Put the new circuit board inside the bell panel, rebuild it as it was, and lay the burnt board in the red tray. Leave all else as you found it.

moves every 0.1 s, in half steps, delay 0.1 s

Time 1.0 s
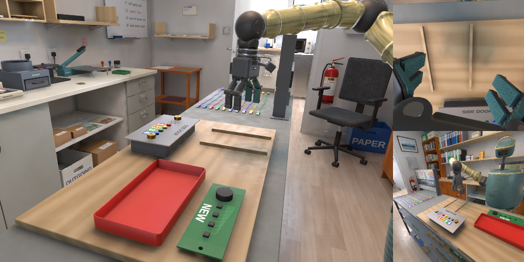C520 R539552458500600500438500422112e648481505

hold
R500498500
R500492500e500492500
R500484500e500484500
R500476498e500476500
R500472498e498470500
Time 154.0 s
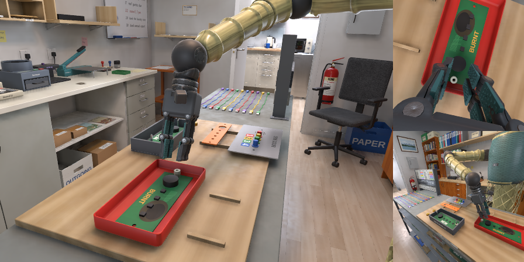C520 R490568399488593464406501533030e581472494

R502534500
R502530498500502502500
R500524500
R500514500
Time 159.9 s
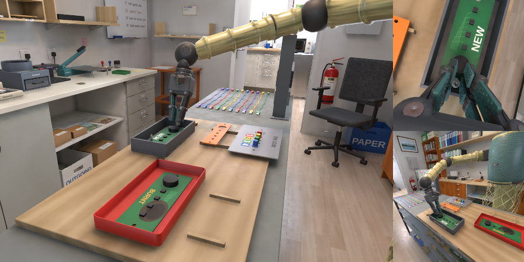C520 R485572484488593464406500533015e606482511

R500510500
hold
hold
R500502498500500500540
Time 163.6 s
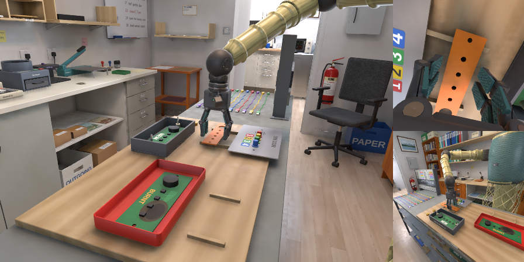C520 R519580468500600500406500534067e613464516

hold
R500500498500500500479
hold
R500500500
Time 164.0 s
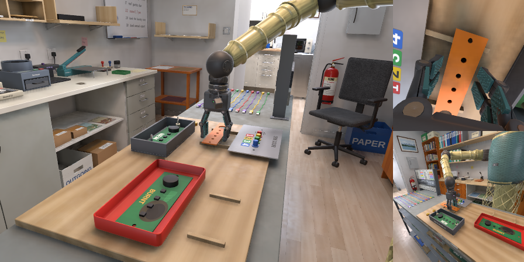C520 R519580468500600500406500534057e613464516

hold
R500498500500500500494
R500498500500500500494
hold
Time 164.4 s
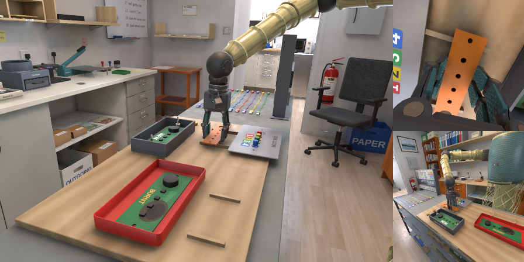C520 R519580468500600500406500534049e613464516

hold
R500500498
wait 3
R500482500
R500462500
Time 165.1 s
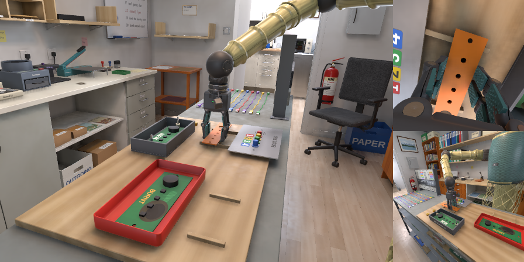C520 R519580468500600500406500534049e613464516

R496444499
R489436496
R467446488e482482489
R441464481
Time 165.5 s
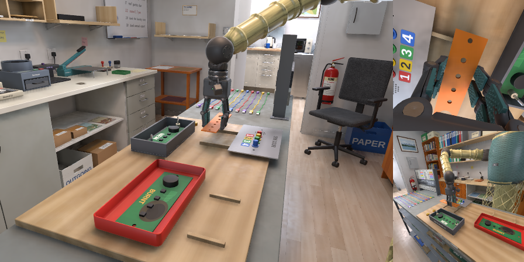C520 R517568468500600500406499534049e614458516

R426486475
R418496475500498500500
R417500473
R417498473
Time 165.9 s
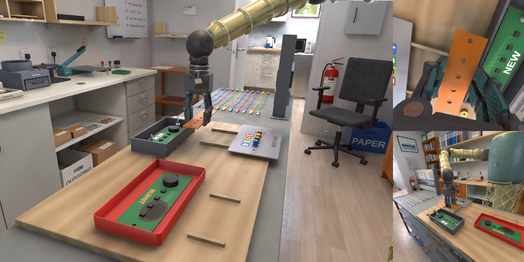C520 R501565463501600500406501533049e603458510

R417498473
R418500475
R420500477
R428500477
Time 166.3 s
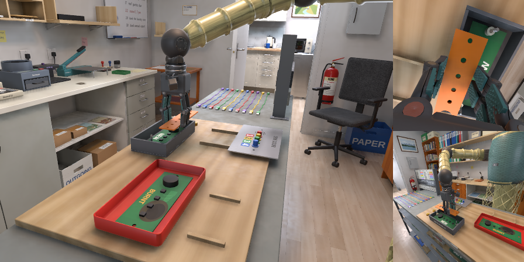C520 R484565457501600500406501533049e588462500

R450508483500500502500
R474518491
R489514498
hold
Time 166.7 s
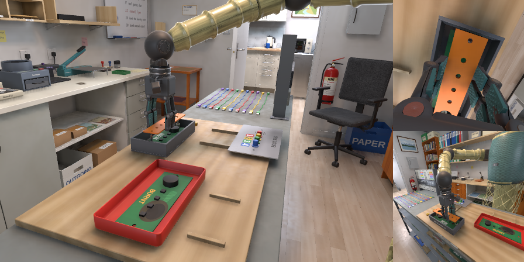C520 R474568454500600500406501533049e580466492

hold
hold
hold
R502502500
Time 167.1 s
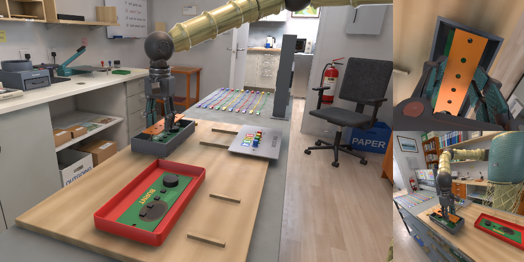C520 R474568454500600500406500533049e579466492

R502502500500502500500
R500502498
R500504498
R500508498
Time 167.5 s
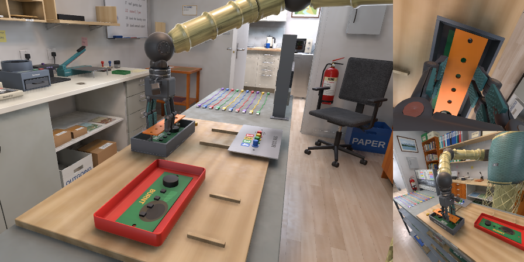C520 R474568454500600500406500534049e579466492

R500510500
R500510500
hold
hold
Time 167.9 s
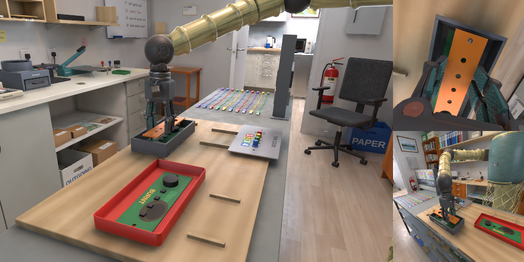C520 R474570454500600500406500534049e579467492

hold
R500512500
R500524500
R500526498
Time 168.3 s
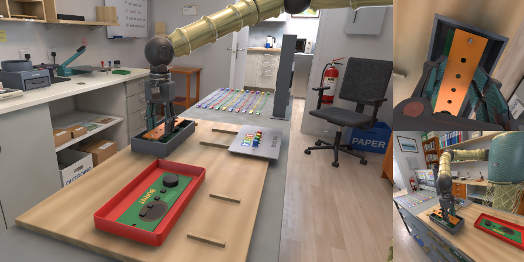C520 R474572454500600500406500534049e579468492

R500520498
hold
R502504500
hold
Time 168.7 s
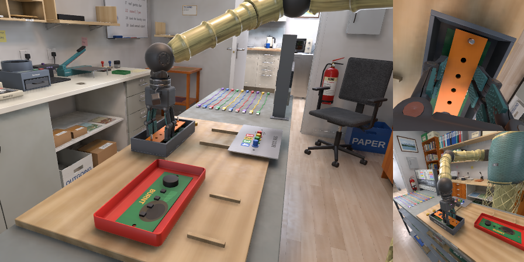C520 R474575454500600499406500534049e578471491

hold
hold
R500502500500500498517
hold
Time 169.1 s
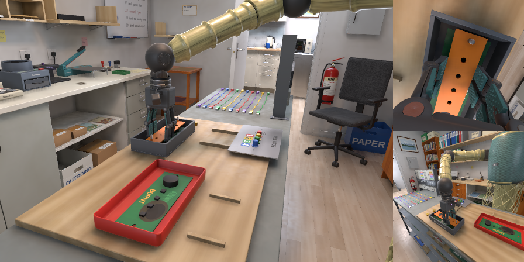C520 R474575454500600499406500534049e579471491

R500502500502500500500
hold
R500492498
R500480500
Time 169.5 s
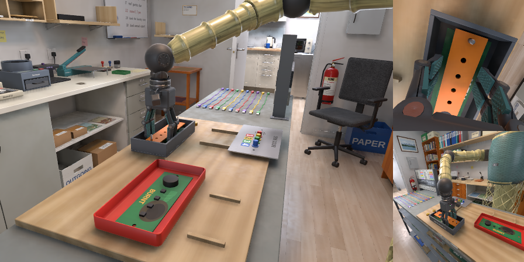C520 R474576454500600499406500534066e578471491

R500466500
R500454500
R498452500
R500462500
